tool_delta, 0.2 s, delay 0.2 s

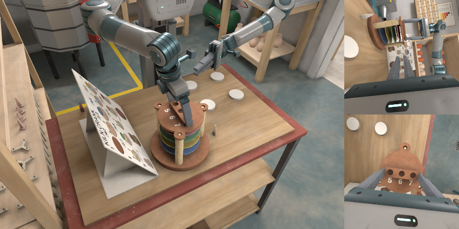R 24 606 631, 19 98 9, 44 0 -90, 116. L 104 635 912, -63 6 -77, -4 -100 -5, 14. Base. Camera 1640, 0 70 71, 100 1 0

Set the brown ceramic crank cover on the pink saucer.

R498500503500500500490 L500500500 B500500500
